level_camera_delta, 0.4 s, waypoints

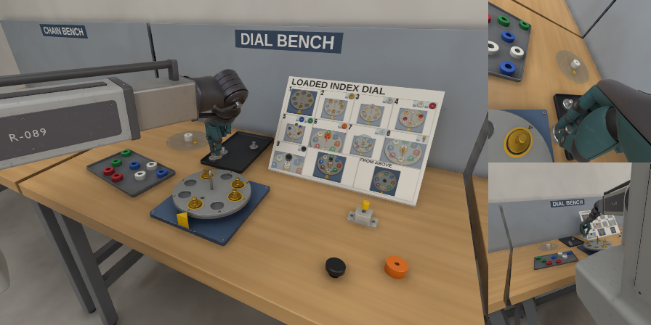R -91 386 756, 1 100 1, -36 0 93, 2, tips 15 39 121, 24 54 121, 6 57 123, -8 29 64, -17 31 56. Base. Camera 494, -1 50 87, 100 3 0

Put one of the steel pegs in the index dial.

R440503399499460501498t501513494i499496498m500490495r500500498l500500501 B500500500
